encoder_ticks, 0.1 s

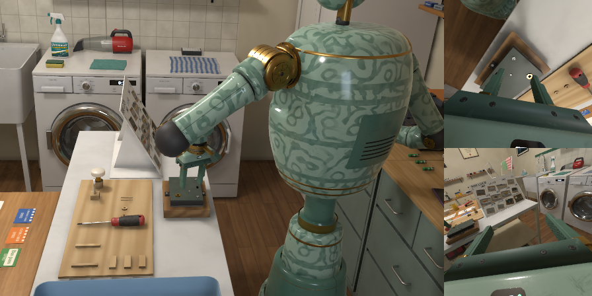R joints -35 22 8 117 -78 37 -103, 332 -237 196, 80 58 -14, 58 -81 -1, 110. L joints 4 62 -40 125 68 -94 -99, 277 311 107, 9 3 -100, -4 100 3, 56. Torso joints 486. Base. Camera -981 1098 910, 74 -53 -41, -56 -83 6
1655,2299,2134,3374,1162,2469,877,110,2096,2748,1591,3470,2817,984,924,56,486,0,0,2048

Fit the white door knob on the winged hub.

1655,2299,2134,3374,1162,2468,877,110,2058,2754,1624,3471,2723,1032,1052,64,486,0,0,2048
